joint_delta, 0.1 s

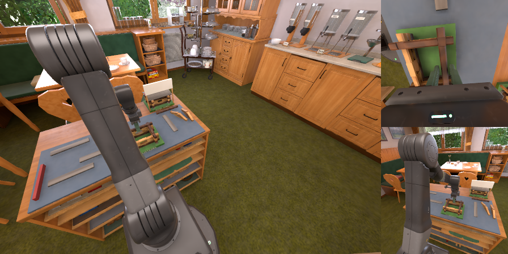R joints 1 35 88 0 57 -91, 538 -76 855, 0 0 -100, 100 -2 0, 26. Torso joints 356. Base. Camera -99 -44 1402, 61 -38 -70, -53 -85 0

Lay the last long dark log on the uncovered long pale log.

R512484472501541487500 B500500500
